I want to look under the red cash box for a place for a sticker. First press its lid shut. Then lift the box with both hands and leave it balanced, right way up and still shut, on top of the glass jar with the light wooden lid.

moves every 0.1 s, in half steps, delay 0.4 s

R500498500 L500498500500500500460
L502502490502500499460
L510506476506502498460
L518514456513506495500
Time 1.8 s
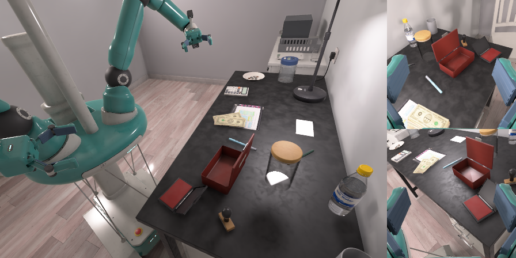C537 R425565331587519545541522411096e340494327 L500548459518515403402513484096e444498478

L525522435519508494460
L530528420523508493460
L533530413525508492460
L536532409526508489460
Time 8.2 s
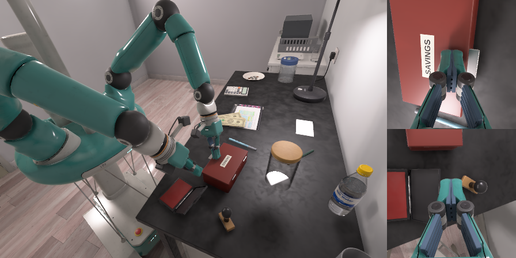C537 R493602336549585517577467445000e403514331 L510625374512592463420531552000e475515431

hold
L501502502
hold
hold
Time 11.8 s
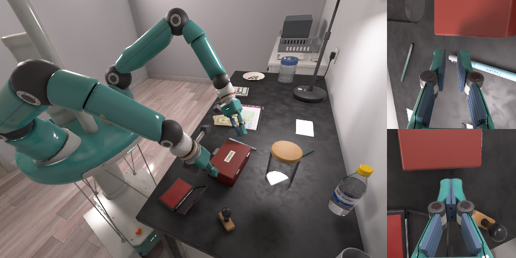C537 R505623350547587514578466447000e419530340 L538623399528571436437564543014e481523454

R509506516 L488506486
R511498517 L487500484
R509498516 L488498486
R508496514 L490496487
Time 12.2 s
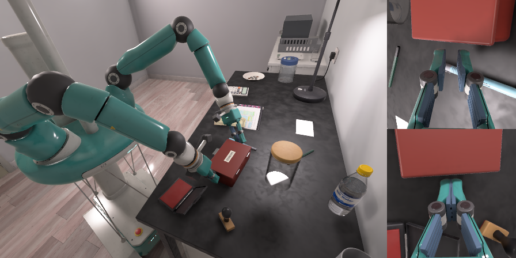C537 R506632351547587514578466447000e422536341 L537633398528571436437564543014e485530453

R505496513499500498500
hold
hold
R506482515 L486484482
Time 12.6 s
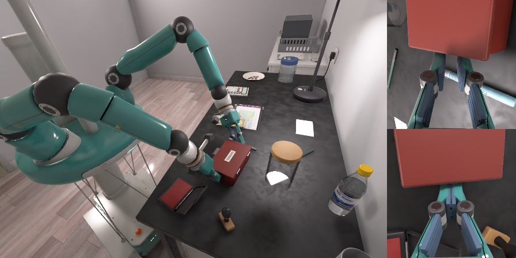C537 R507633353547587513578466447000e423538342 L536633397529572437436564543014e485530452

R510468518 L485468480
R511448517 L487450479
R511436517502498495500 L489440479
R512424514502498488500 L490428476496504502500
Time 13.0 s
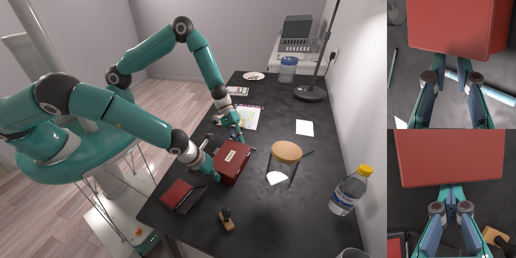C537 R507633353547588512578466447000e423538343 L536633396530572437436564543014e485530452

R512416514499498483500 L494418474498504501500
R516406513498498479500 L497408473500504500500
R520398511500498478500 L501400471500504500500
R525400509500498478500 L507402469498504501500
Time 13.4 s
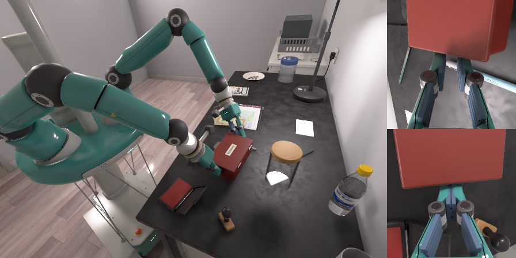C537 R508623353547588511577465447000e421533344 L536623396531572438436564543014e482523452

R529406507498498479500 L510408468498504501500
R532420508496498480500 L512422467498504501500
R531432507498498484500 L510438468499504503500
R527450508501496487500 L505456470499504503500
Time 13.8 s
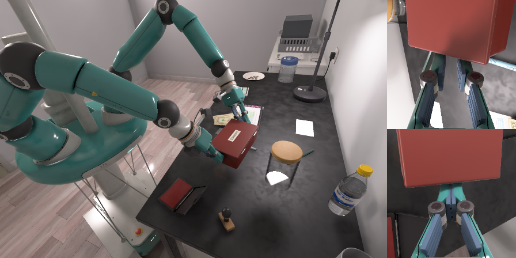C537 R510605352557582509572455448000e415522344 L539604394533573441438564545014e474512452

R524466512502496488500 L500472474
R517480515 L493486477
L488494481
hold
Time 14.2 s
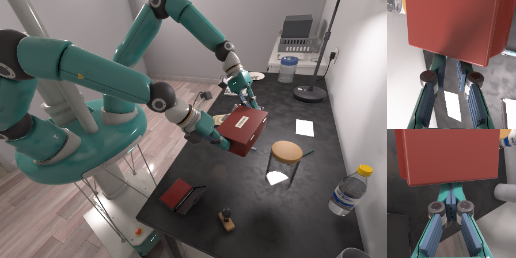C537 R514590350565576506567446449000e411516344 L545589391535574443439565546014e469507450

hold
R520494511500498494500 L498500475
R536494502499498487500 L514500466499506503500
R555496492498496484500 L535500455501504502500
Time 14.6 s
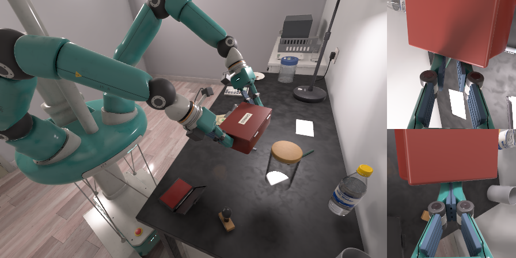C537 R516588349567574506566444449000e411516344 L546586391536574443439565546014e469507450

R567496485496496480500 L549498447501504502500
R578494480494496476500 L562498440503504501500
R584496478494496474500 L567500437502502499500
R578498480493496477500 L560502441502502499500
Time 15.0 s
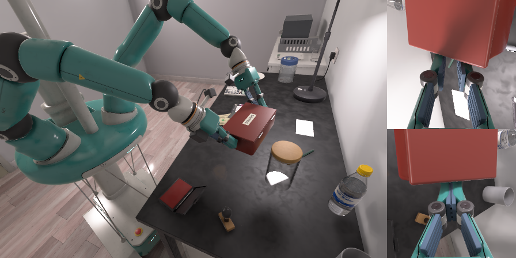C537 R520588347570571505564441450000e412518344 L550586388536574443440565547014e470509448

R566500488494496481500 L546506448
R552506496496496486500 L531512459
R540512503 L516518465
R524514512 L502520473
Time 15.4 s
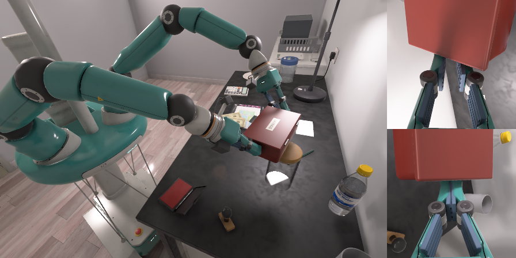C537 R535588338579561502555430454000e419529342 L567586379538575446441565549014e479519439

R511510517 L492518480
R506508519 L486514482
R506508519 L484512483
L486508482499504503500
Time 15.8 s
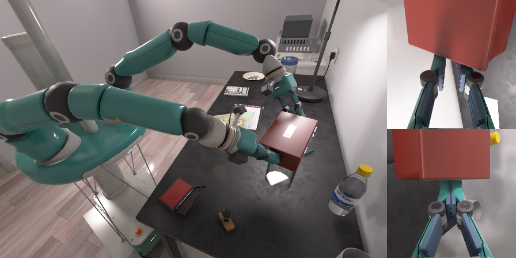C537 R544592334583556501551426457000e425543343 L575589374539576447441564549014e486532431

hold
hold
R506494519
L484500483
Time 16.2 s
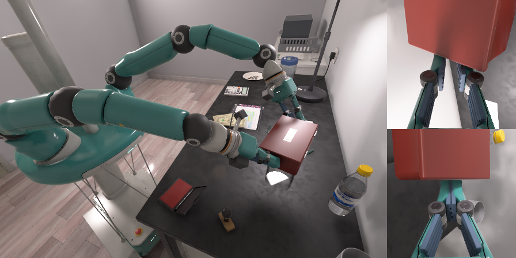C537 R544595334583556501551426457000e426546343 L576593374539575447441565549014e487534431

R506496519500496496500 L484500483494506500500
R506498519498496494500 L484502483493506499500
R508500518495498493500 L484504483492504497500
R508502518 L486508482493504499500
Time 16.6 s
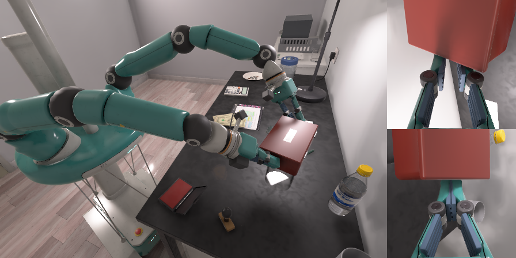C537 R544595334583556501551426457000e426546343 L576593374539576448441565549014e487534431

R506502519498498496500
L486504482496506502500
hold
hold
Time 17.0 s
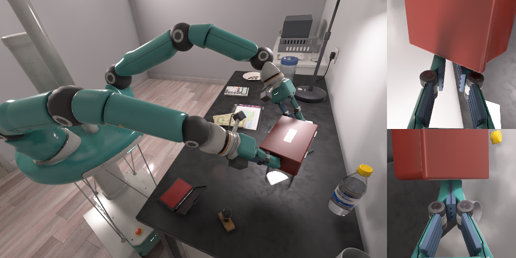C537 R544595333585553500548423459000e426545343 L576593374542572445444568547014e486533432

R501500513 L491500489
R496498506 L496498495
R491496499 L502496504
R486492493500498500540 L505492513499502503540
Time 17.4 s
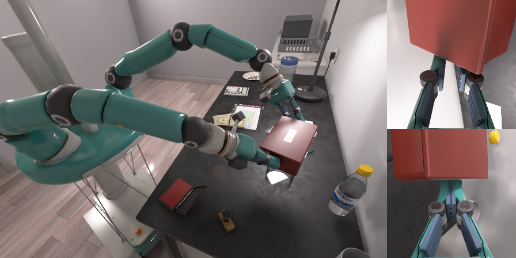C537 R544595333585552499547422459000e425545342 L576593374543571444445570546014e486533433

R478480483500498500540 L508484529500500500540
R469470483500500500540 L504478542500500500540
R459452485500500500540 L496466554500500500540
R452440490500500500540 L487456562500500500540
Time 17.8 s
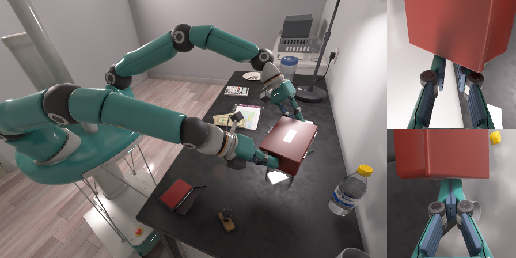C537 R543595333585552500548422459000e425544342 L576594374541571443445569547014e487534433

R452432494500500500540 L476450562500500500540
R455434501500500500540 L472452557500500500535
R466446506501500502540 L475462545
R477462503501500502527 L483474531
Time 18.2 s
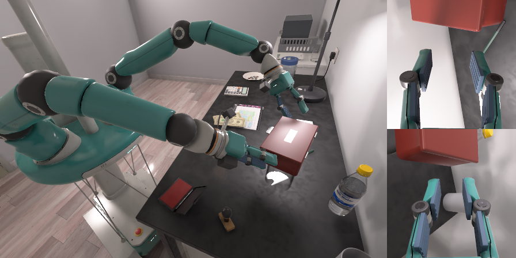C537 R536588330585552501548422459034e420534338 L577589384541571443444569547054e486532437

R490482502 L491486515
R496494502
hold
R500496500
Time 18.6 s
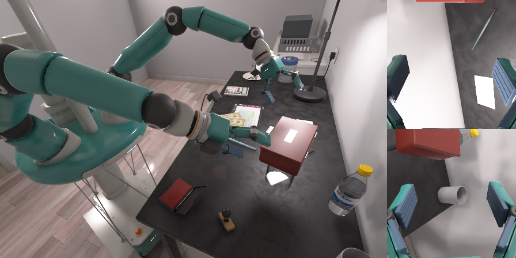C537 R527575330585552501548422459090e411521337 L572580395541571443445569546095e481521445

hold
hold
hold
hold
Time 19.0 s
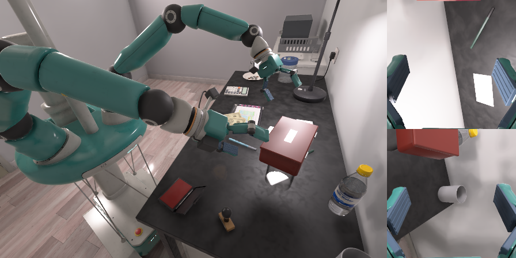C537 R527574330585552501548422459096e410519337 L571579395541571443444569547095e480520446

hold
hold
hold
hold
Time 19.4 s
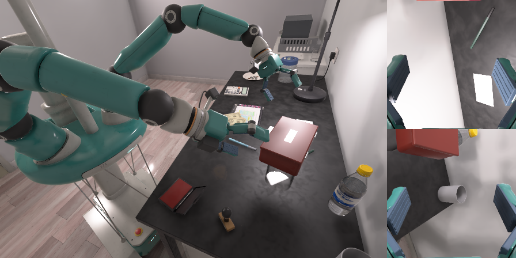C537 R527574330585552501548422459096e410519337 L571579395541571443444569547095e480520446

hold
hold
hold
hold
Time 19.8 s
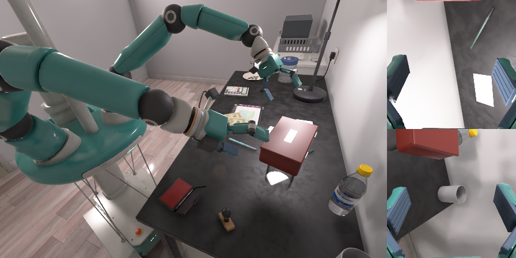C537 R527574330585552501548422459096e410519337 L571579395541571443444569547095e480520446

done
